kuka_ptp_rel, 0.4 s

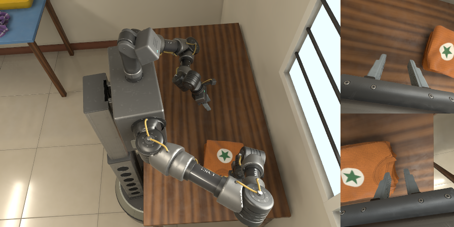R joints 93 47 -122 119 -63 -12 -14, 418 -326 145, 0 0 -100, -14 -99 0, 30. L joints 52 25 -105 138 68 -109 -149, 393 98 187, 42 -16 -89, -22 -97 7, 50. Torso joints 835. Base. Camera 95 -693 1427, 6 53 -85, 98 -18 -4

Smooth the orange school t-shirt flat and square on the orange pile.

R: PTP_REL {A1 1.54, A2 2.08, A3 -0.43, A4 6.55, A5 -1.23, A6 -1.73, A7 7.83}
L: PTP_REL {A1 0.12, A2 -0.02, A3 0.09, A4 0.08, A5 0.03, A6 -0.21, A7 -0.03}
SET_torso({t1 -1.2})
